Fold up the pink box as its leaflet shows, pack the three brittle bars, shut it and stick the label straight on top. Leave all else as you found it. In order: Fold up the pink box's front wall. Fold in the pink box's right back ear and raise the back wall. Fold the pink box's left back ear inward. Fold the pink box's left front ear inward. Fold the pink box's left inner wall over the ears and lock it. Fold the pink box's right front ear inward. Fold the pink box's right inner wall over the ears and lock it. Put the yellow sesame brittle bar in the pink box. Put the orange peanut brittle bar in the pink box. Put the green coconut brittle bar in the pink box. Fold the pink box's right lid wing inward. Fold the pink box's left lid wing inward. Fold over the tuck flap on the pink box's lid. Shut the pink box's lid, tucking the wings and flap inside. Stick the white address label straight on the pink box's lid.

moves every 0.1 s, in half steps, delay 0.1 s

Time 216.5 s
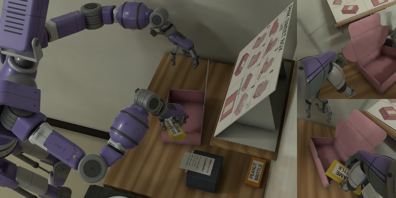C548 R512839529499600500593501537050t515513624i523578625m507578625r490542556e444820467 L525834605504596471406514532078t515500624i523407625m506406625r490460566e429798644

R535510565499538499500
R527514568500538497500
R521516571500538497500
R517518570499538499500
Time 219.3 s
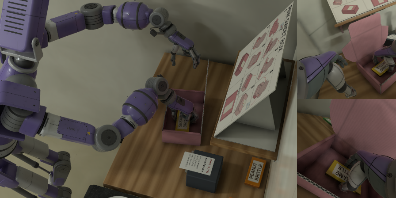C548 R523864556500600500599500485054t515511624i524580625m506580625r490542556e450826502 L525834605504596471406514532078t515500624i523407625m506406625r490460566e429798644

Rt500498500i500503500m500502500
Rt500495500i500506500m500506500r500500502
Rt500490500i500511500m500511500r500499505
Rt500486500i500515500m500515500r500499506
Rt500484499i500513501m500517500r500499506
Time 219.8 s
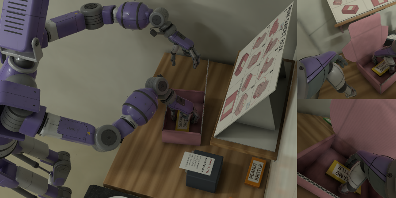C548 R523864556500600500599500485076t515501625i524592625m506591626r490541560e450826502 L525834605504596471406514532078t515500624i523407625m506406625r490460566e429798644

Rt500487498i500513499m500515500r500499505
Ri500508499
Rr500500502
hold
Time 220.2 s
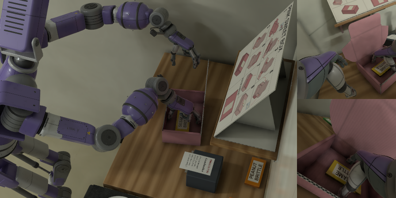C548 R523864556500600500599500485096t515489623i524604625m507606626r490540565e450826502 L525834605504596471406514532078t515500624i523407625m506406625r490460566e429798644

hold
Ri500501500
hold
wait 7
R500494500
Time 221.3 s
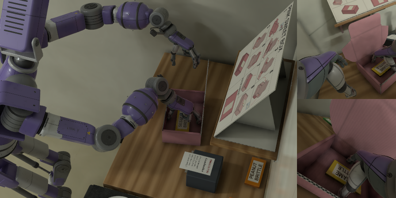C548 R523864556500600500599500485096t515488623i524605625m507606626r490540566e450826502 L525834605504596471406514532078t515500624i523407625m506406625r490460566e429798644

R499460499
R496420496
R494400489e519458485
R493404478
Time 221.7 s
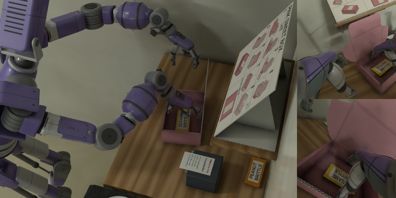C548 R522851555500600500599500485096t515488623i524605625m507606626r490540566e452821500 L525834605504596471406514532078t515500624i523407625m506406625r490460566e429798644

R490428452501502499500
R486448424
R484472406503504500500
R484486403504506498500
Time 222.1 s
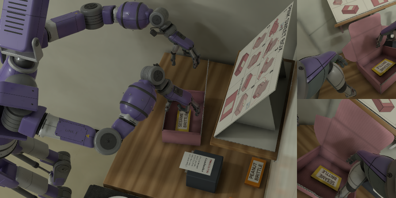C548 R520839544501600501599499484096t515488623i524605625m507606626r490540566e453819492 L525834605504596471406514532078t515500624i523407625m506406625r490460566e429798644

R483494397504506498500e471510411
R482496396504504498500e467506409
R481498397504504498500e461504415
R482500399504504498500e457504420
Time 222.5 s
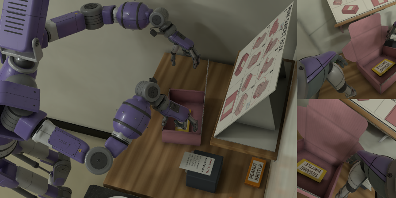C548 R516838523503600504598498481096t515488623i524605625m507606626r490540566e447821474 L525834605504596471406514532078t515500624i523407625m506406625r490460566e429798645

R482502402504504498500e453500424
R482504407503504500500e453498430
R488500440
R496500477
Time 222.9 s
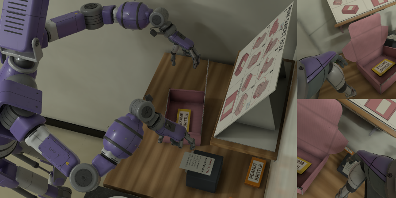C548 R512838502505600507597497478096t515488623i524605625m506606626r490540566e436821456 L525834605504596471406514532078t515500624i523407625m506406625r490460566e429798644

hold
hold
hold
hold
R497500500
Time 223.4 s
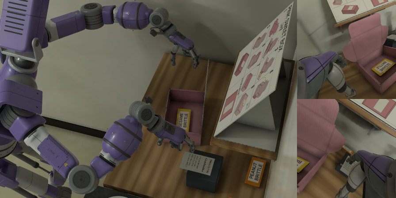C548 R512838502504600507597497478096t515488623i524605625m506606626r490540566e436821456 L525834605504596471406514532078t515500624i523407625m506406625r490460566e429798645

L499500499 B501500500
R494502497 L494500497 B503500500
R491502497 L491500497 B505501500
R487500496 L487502496 B507501500
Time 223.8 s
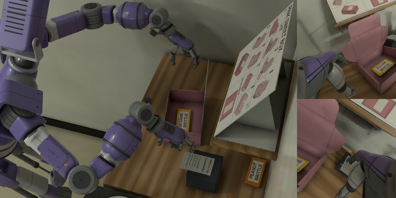C548 R512838502504600507597497478096t515488623i524605625m506606626r490540566e436821456 L525833605505596471406514532078t515500624i523407625m506406625r490460566e429798645

R483500498 L483500498 B509501500
R480500495 L480500495 B511501500
R479500494 L479500494 B512501500
R476500494 L476502494 B513501500
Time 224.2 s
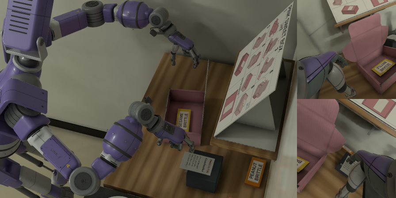C548 R512838502505600507597497478096t515488623i524605625m506606626r490540566e438821454 L526833605505596471406514532078t515500624i523407625m506406625r490460566e431798650

R473502494 L473500494 B514502500
R471500493 L471500493 B515502500
R470500494 L470500494e481492521 B516502500
R469500493 L469502493 B516501500
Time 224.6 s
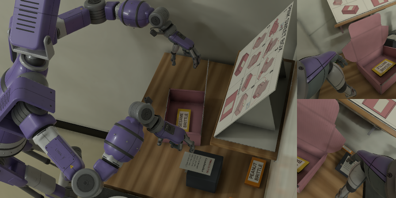C548 R512838502505600507597497478096t515488623i524605625m506606626r490540566e440821452 L526833605505596471406514532078t515500624i523407625m506406625r490460566e432799655

R470502491 L469500493 B516501500
R468500490 L467500491 B517502500
R469498493 L470500491 B517502501
R470500494 L470502494 B516502501
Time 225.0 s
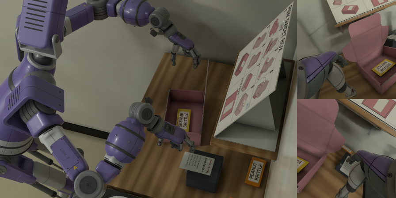C548 R513838502505600507597497478096t515488623i524605625m506606626r490540566e442821450 L526833605505596471406514532078t515500624i523407625m506406625r490460566e434798660

R471502493 L471502493 B515502500
R473500491 L471498493 B514502500
R473498494 L473498494 B514501500
R477500495 L477500495 B512501500
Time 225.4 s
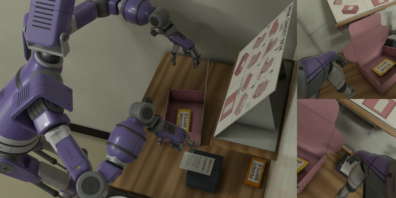C548 R513838502505600507597497478096t515488623i524605625m506606626r490540566e445819447 L526833605505596471406514531078t515500624i523407625m506406625r490460566e437798666

R480500495 L480500492 B511501500
R483500495 L483500495 B509501500
R486500498 L486500498 B507501500
R491500497 L490500496 B505500500
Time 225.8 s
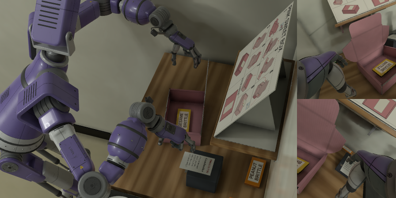C548 R513838502504600507597497478096t515488623i524605625m506606626r490540566e446818446 L526834605505596471406514532078t515500624i523407625m506406625r490460566e439798668

R493500499 L493498499 B504500500
hold
hold
R500498500
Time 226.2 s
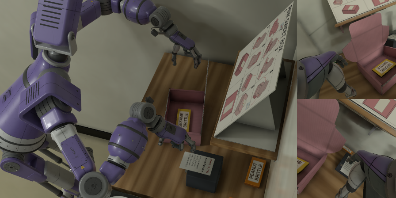C548 R513838502504600507597497478096t515488623i524605625m506606626r490540566e447818446 L526834605504596471406514532078t515500624i523407625m506406625r490460566e440798669

L499500499
hold
hold
hold
hold
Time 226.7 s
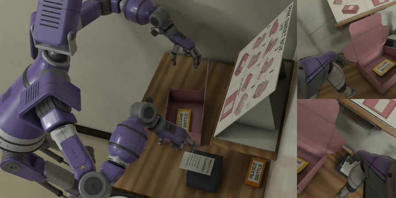C548 R513838502504600507597497478096t515488623i524605625m506606626r490540566e447818446 L526834605504596471406514532078t515500624i523407625m506406625r490460566e440798669

hold
L500498500
R500498500
Re507510501 L500498500e501508501
R500498500e511520502 L500498500e503516503
Re516526504 Le506522503
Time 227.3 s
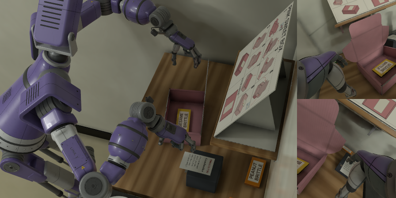C548 R513838502504600507597497478096t515488623i524605625m506606626r490540566e447818446 L526834605504596471406514532078t515500624i523407625m506406625r490460566e440798669

Re519524504 Le506522503
Re519526504 L500500500e506524503
R500498500e517526505 Le504522501
R500500500e514522505 L500500500e504520501
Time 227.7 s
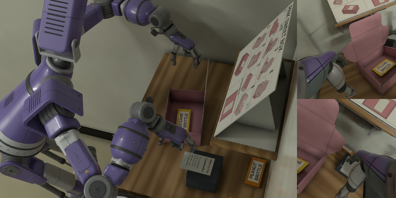C548 R513838502504600507597497478096t515488623i524605625m506606626r490540566e451824447 L526833605504596471406514532078t515500624i523407625m506406625r490460566e441803670

R500502500e512516505 Le504516501
Re507508501 L500502500
hold
L500500500
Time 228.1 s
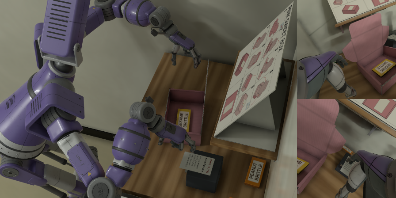C548 R513838502504600507597497478096t515488623i524605625m506606626r490540566e453827447 L526834605504596471406514532078t515500624i523407625m506406625r490460566e442806670

hold
hold
hold
hold
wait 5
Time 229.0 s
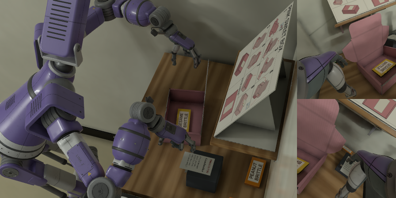C548 R513838502504600507597497478096t515488623i524605625m506606626r490540566e453827447 L526833605504596471406514532078t515500624i523407625m506406625r490460566e442806670

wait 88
R531498469504504498500
R564496437507508495500
R580496419508510494500
R581496422508510494500
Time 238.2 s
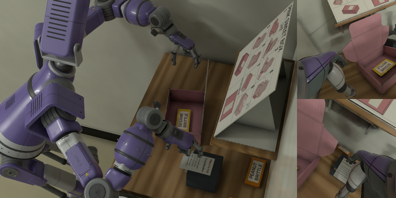C548 R524838492507599510596496474096t515488623i524605625m506606626r490540566e450826445 L526833605504596471406514532078t515500624i523407625m506406625r490460566e442806670

R579494423508510494500
R581494430508510491500
R587498456505510488500
R596500488501508484500
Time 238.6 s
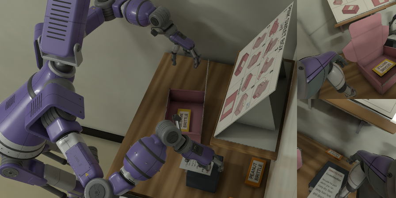C548 R539837479511598515594494467096t515488623i524605625m506606626r490540566e451826446 L526833605504596471406514532078t515500624i523407625m506406625r490460566e442806670

R592504530498504482500
R583508558493502478500
R573510557492502476500
R570512543491502475500
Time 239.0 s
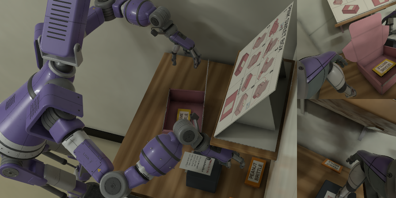C548 R557838486523596513592482465096t515488623i524605625m506606626r490540566e462830456 L526833605504596471406514532078t515500624i523407625m506406625r490460566e442806670

R566512520491500475500
R563518506491500478500
R557530501492500485500
R551542504
